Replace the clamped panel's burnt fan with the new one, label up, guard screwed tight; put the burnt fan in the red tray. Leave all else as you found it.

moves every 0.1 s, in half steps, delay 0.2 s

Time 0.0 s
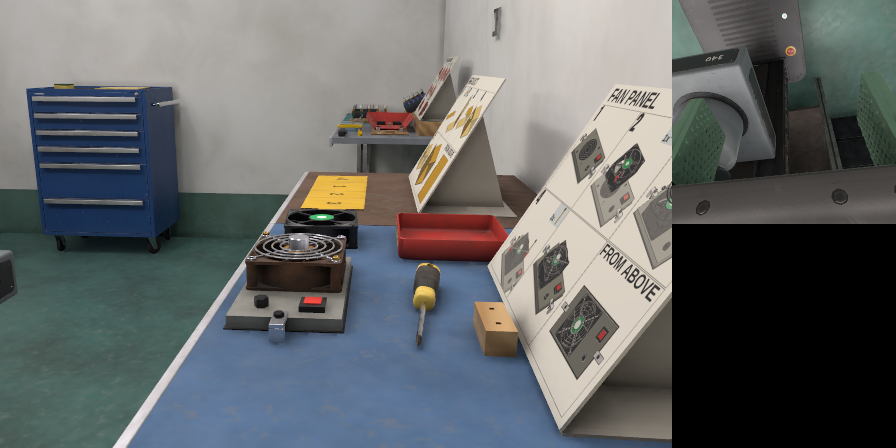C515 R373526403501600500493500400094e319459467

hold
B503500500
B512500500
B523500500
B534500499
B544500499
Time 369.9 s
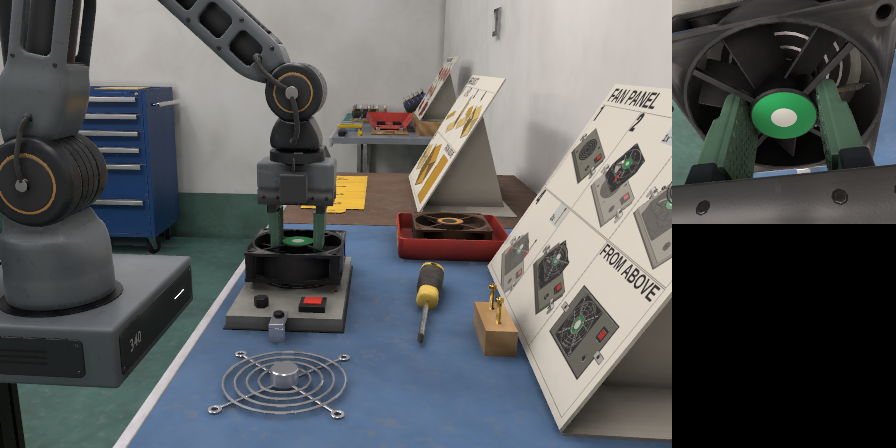C515 R488558445500600501600500494043e420459449

hold
R500502500
R499500498
R499500498
R499500498
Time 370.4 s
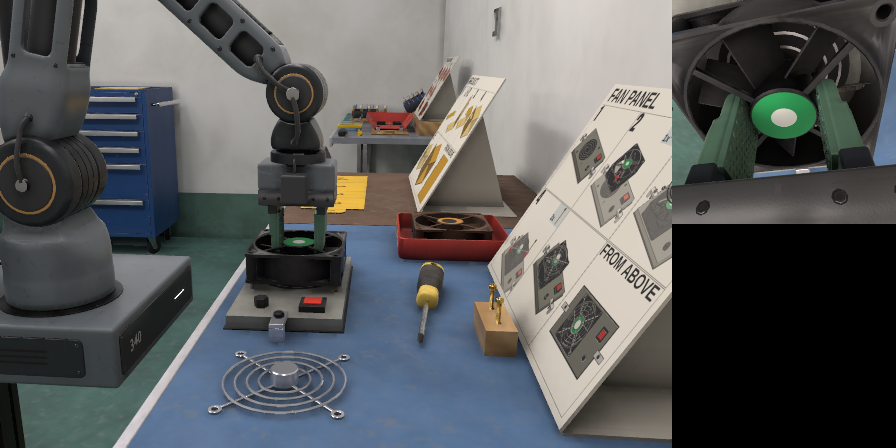C515 R489558444500600501600500494043e420459449

R499502498
R500504500
hold
R499504498
R499502498
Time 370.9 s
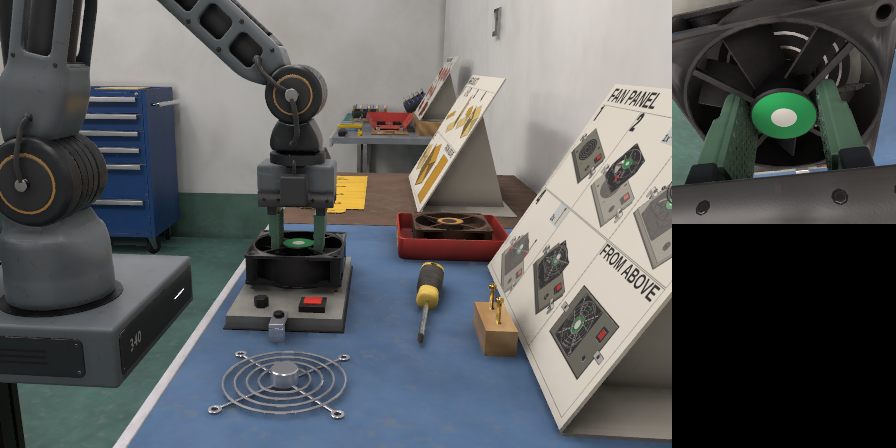C515 R489559444500600501600500494043e420459449

R499502498
R499502498
R500502500
hold
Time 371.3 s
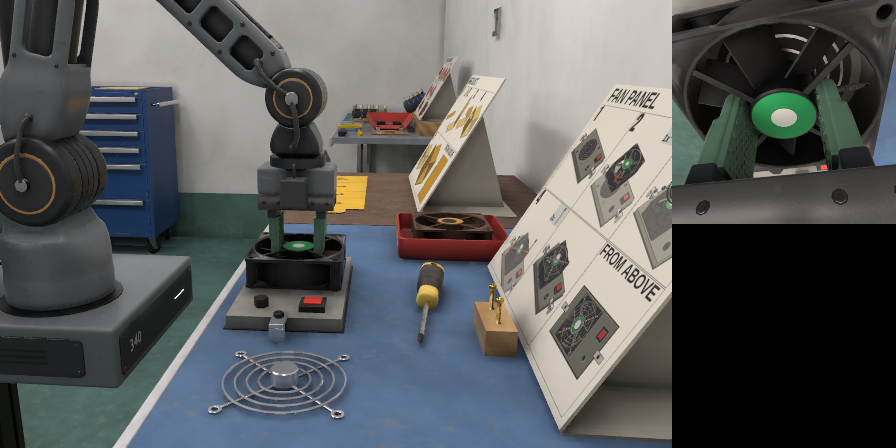C515 R489560444500600501600500494043e421459449

R500502500
R499502498
R499502498
R499502498
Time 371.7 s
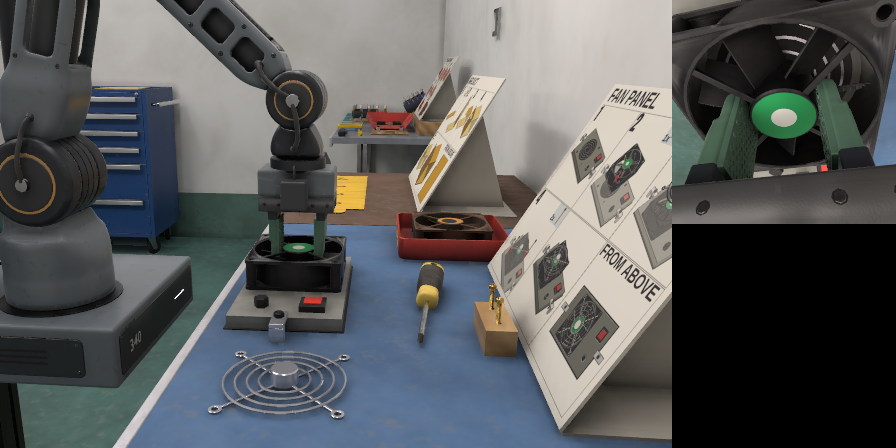C515 R489560444500600501600500494043e421459449

R499504498
hold
R499506498
hold
R499498498500500500500
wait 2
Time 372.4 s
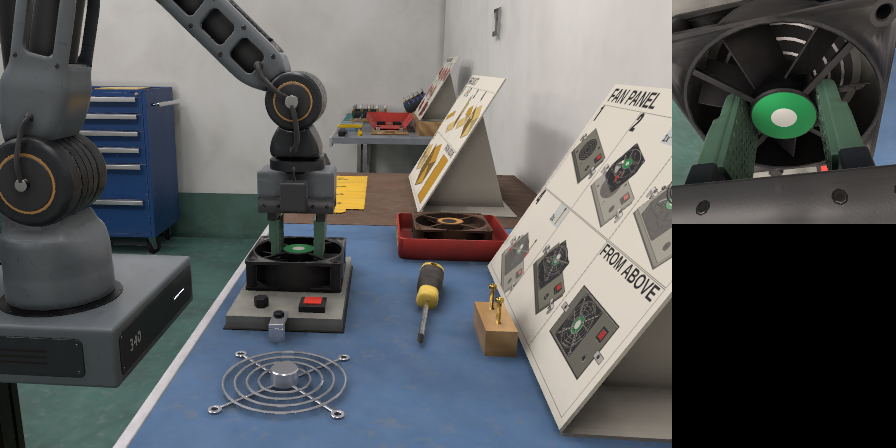C515 R489561444500600501600500494043e422459449

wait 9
R500498500
R501498502
hold
hold
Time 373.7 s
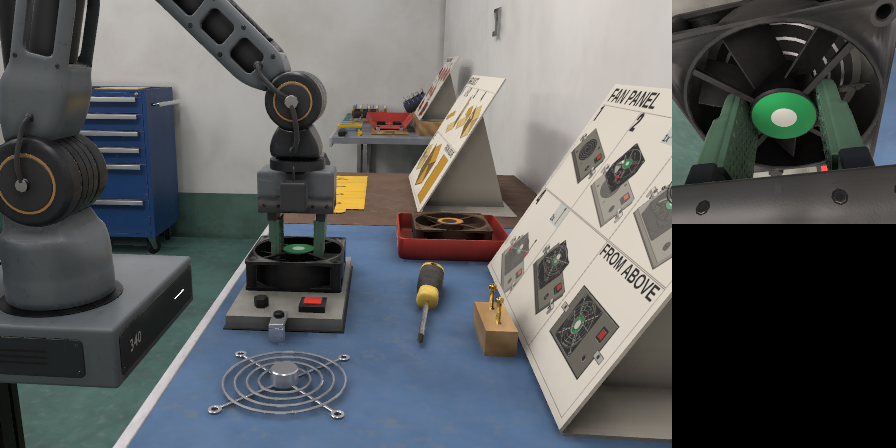C515 R489561444500600501600500494043e421459449

hold
R500500500500500500514
R500500500500500500513
hold
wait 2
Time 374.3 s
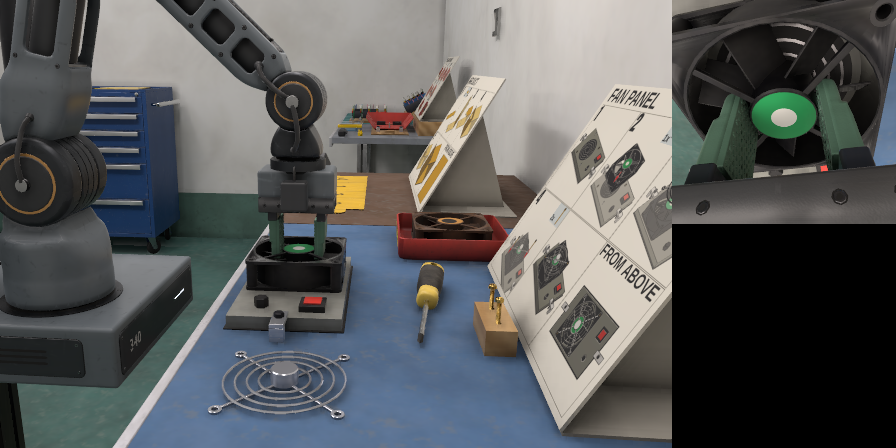C515 R489561445500600501600500494047e422459449

hold
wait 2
R502486499
R501470497
R501460480
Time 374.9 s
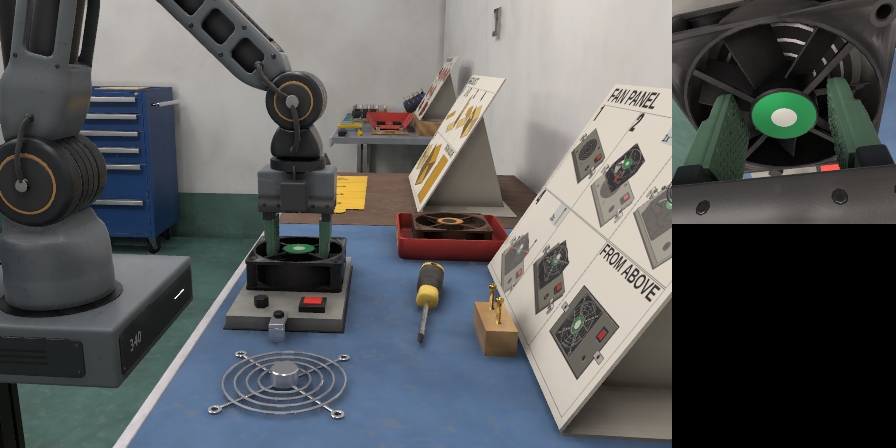C515 R489560445500600501600500494056e421459449

R499460460
R499468442
R501478431500500500484
R504496426
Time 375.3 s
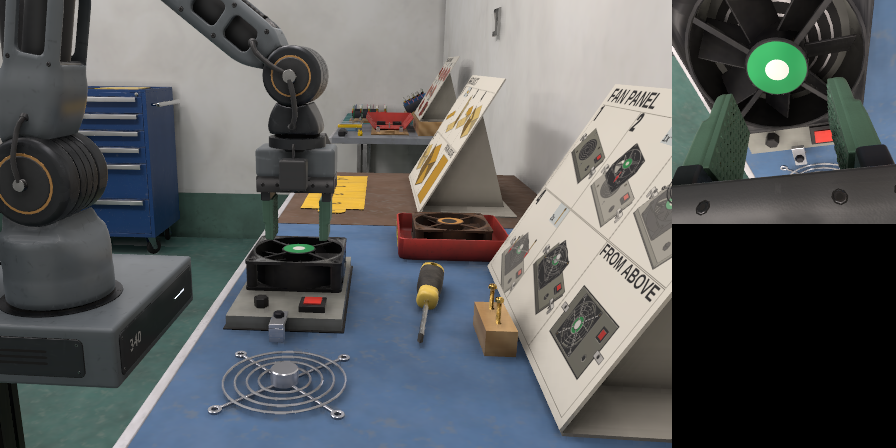C515 R489552439500600501600500494056e417459449

R505506423
R504510426
R502508426
R500508427
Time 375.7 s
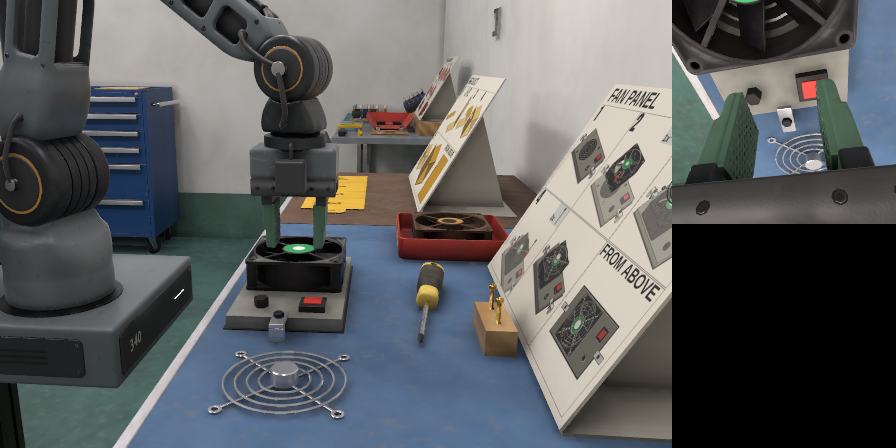C515 R490551423500600501600500494040e419459446

R499508425
R499508425
R499508425
R499508425
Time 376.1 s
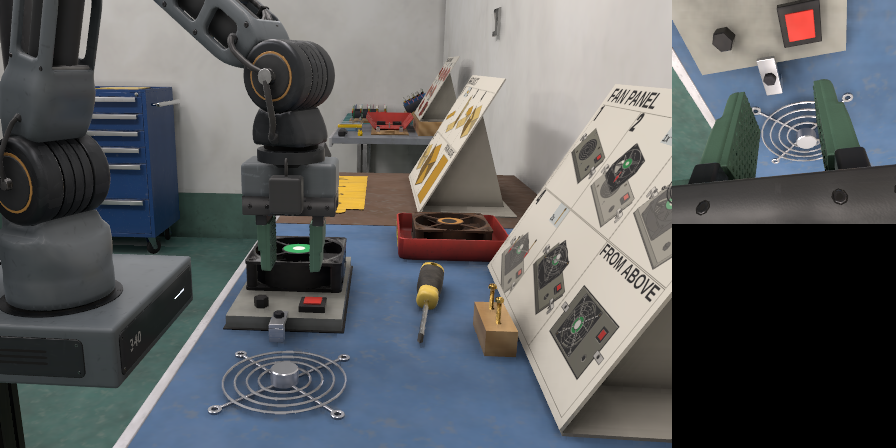C515 R489553407500600501600500494040e424460441

R500508427
R501516429
R500528434
R499542447
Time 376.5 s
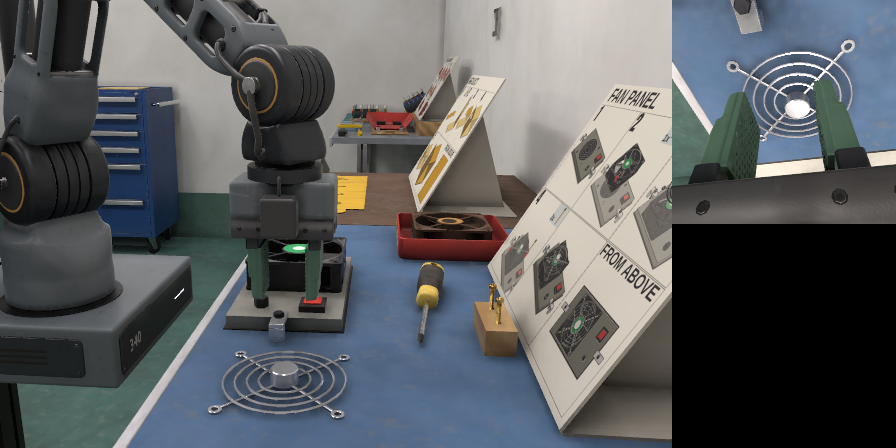C515 R489555391500600501600500494040e429463434

R498552462
R501550480
R501542491
R499524498
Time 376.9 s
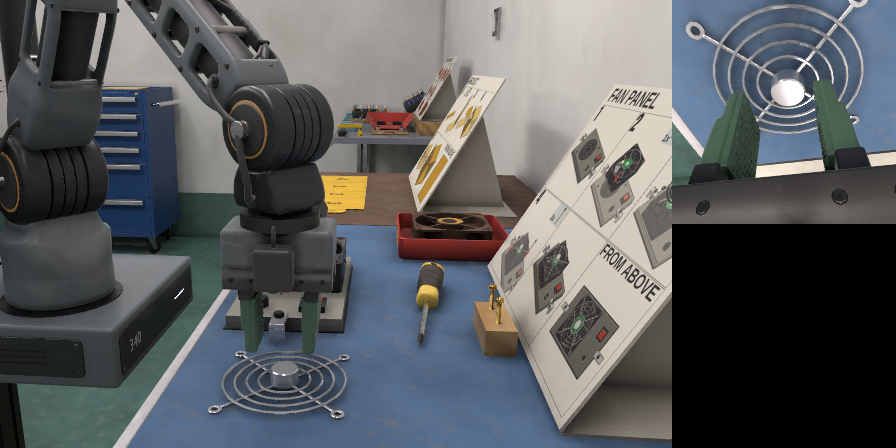C515 R489564381500600501600500494040e434467426

hold
hold
R501500502
hold
hold
